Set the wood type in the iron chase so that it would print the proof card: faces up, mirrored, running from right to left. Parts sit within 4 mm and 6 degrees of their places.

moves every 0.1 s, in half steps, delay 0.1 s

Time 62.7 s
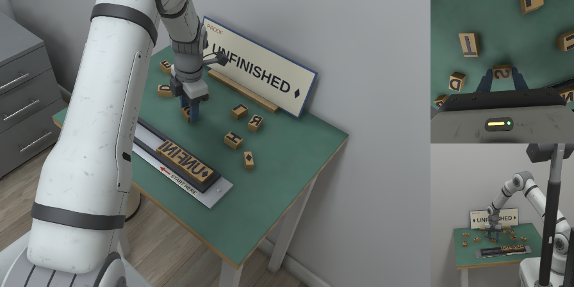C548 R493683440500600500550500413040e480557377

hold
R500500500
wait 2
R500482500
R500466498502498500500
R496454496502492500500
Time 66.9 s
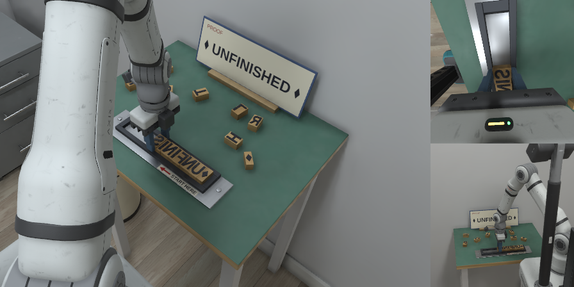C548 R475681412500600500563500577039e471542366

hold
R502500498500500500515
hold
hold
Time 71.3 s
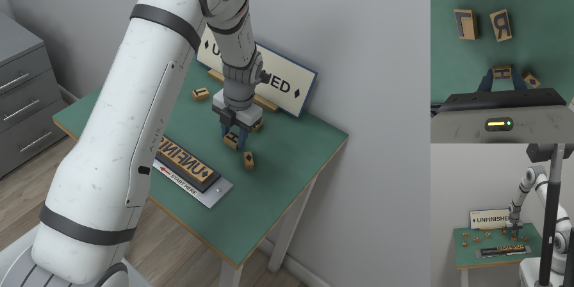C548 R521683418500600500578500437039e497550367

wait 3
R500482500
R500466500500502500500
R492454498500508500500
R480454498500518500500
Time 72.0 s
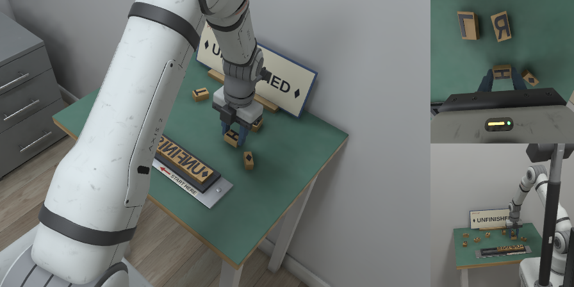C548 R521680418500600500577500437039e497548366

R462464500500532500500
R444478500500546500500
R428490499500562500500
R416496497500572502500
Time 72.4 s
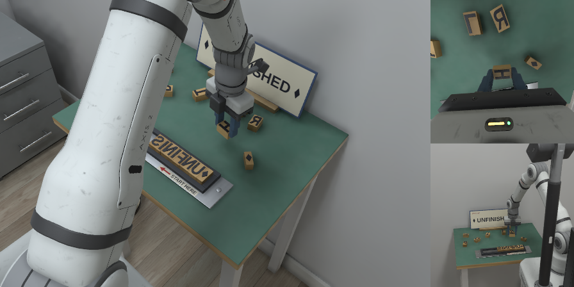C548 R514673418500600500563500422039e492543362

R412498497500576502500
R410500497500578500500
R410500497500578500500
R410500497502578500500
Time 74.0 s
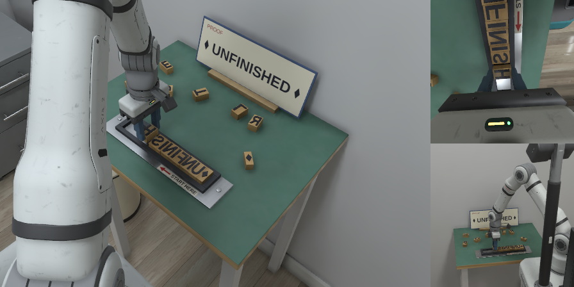C548 R469677416500600500436500423039e467541366

hold
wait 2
R502504498
R504508498500498500500
R504512498
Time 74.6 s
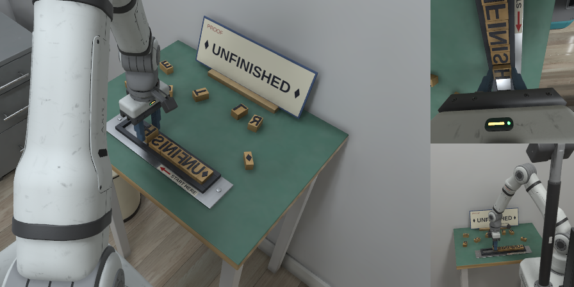C548 R469678416500600500436500423039e467541366

R502512498
R502514498
R502514498
R502510498
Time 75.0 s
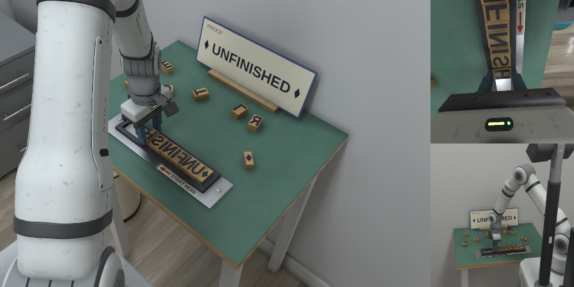C548 R470681416500600500437500422039e468542367

R502504498
hold
hold
hold
R502502500500500500515
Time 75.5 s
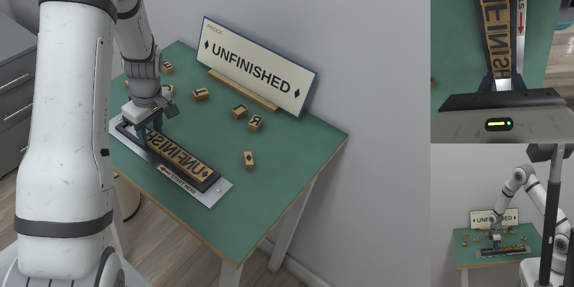C548 R470682416500600500437500422039e468543368

hold
hold
hold
hold
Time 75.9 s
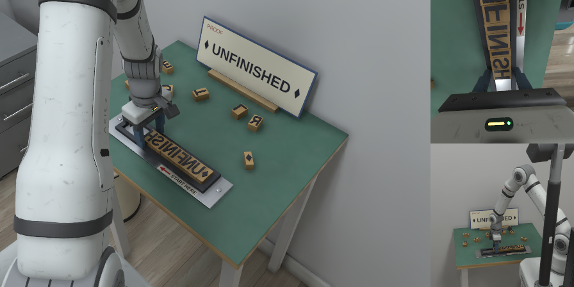C548 R470682416500600500437500422054e468543368

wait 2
R500486500
R500472502
R500464512500494498500
R502466526500484498500
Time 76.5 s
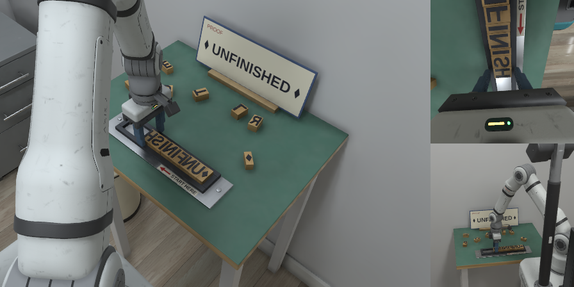C548 R470679416500600500437500422054e468542367

R502474552498472496500
R503484576496460496500
R503492600496446494500
R505498616498436492500
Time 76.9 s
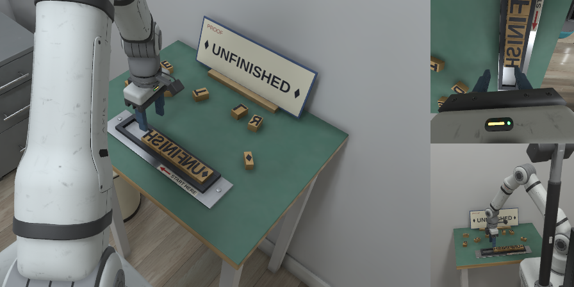C548 R471674425502600499452500412054e467543368

R507498624500432490500
R507500624500434490500
R505500624500434492500
R505500622500434492500
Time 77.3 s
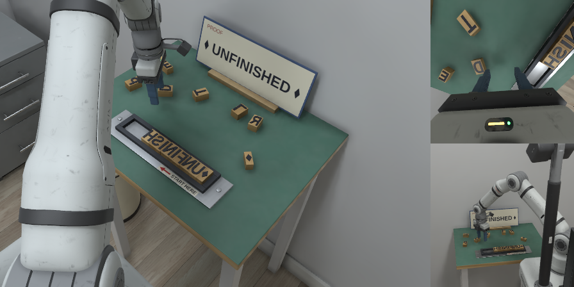C548 R472673450508600500495500400054e466556378

R507500624504432492500
R507500620504434492500
R505500606506442492500
R503502586504454494500
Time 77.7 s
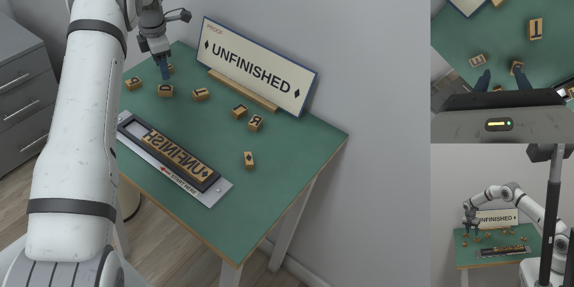C548 R474674474512599505541499409054e465574388

R502508558504468496500
R502514536504480498500
R502512516
R500506506
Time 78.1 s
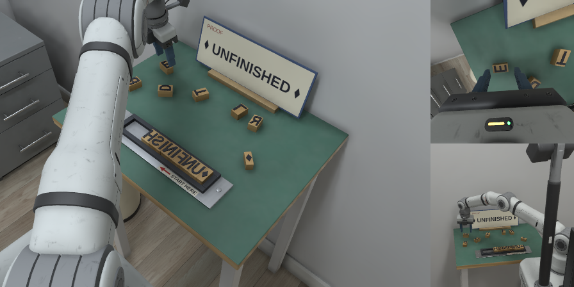C548 R474675488513599510562500422054e465588393

hold
R500502500500500500500
hold
hold
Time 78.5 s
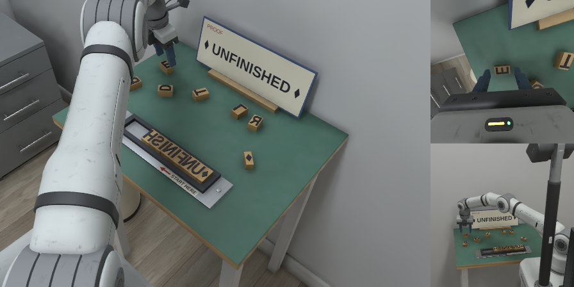C548 R474676488513598511563500423054e465590394

hold
R500512500
R500522502500498500500
R500528500
R500524500500500500489
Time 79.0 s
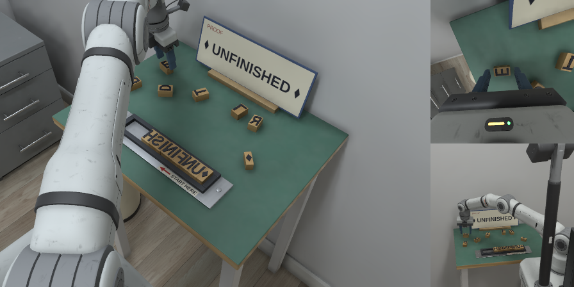C548 R474679489513599511564500423054e466591394

R500518498500500500500
R500512500
hold
hold
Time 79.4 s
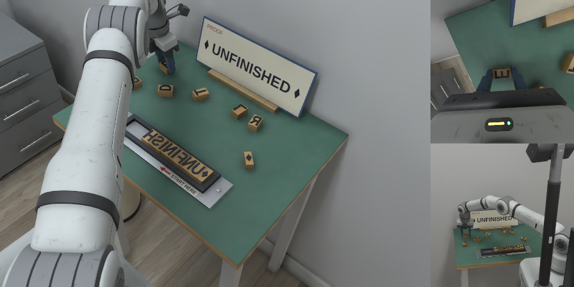C548 R474683489513599511564500423043e466594394

hold
R498498500500500500487
hold
hold
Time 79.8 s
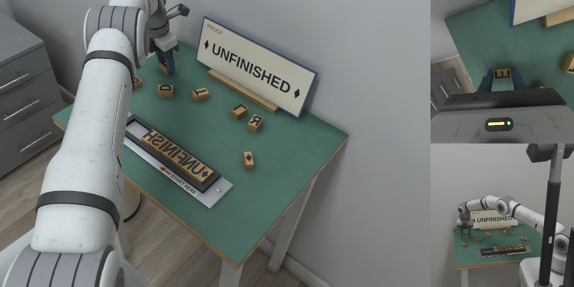C548 R474683489513599511564500423039e466594394

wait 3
R500484500
R500466498
R498452488500492500500
R496454474500480500500
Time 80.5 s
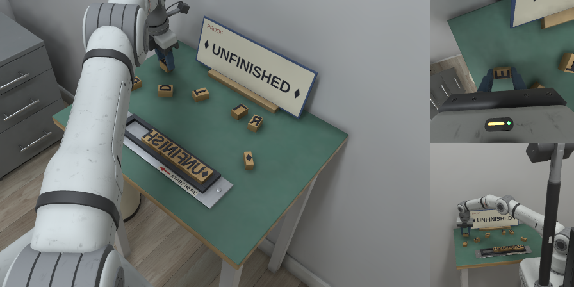C548 R474680489513598511564500423039e465592394

R492462452500464500500
R491476430500448500500
R487488406500430500500
R483494392498420500500
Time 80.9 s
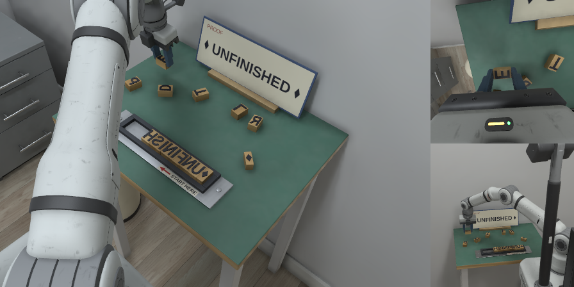C548 R473672480510598514580500440039e466573388

R481500384498414500500
R481502384498412500500
R483502384498412500500
R483500384498412500500
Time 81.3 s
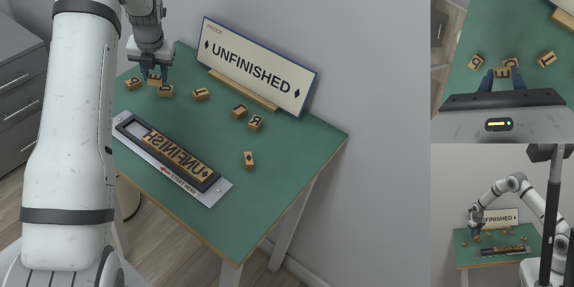C548 R469672458501598518600500494039e467553377

R481500384498412500500
R481502386498414500500
R485504402500426500500
R489504422500440500500
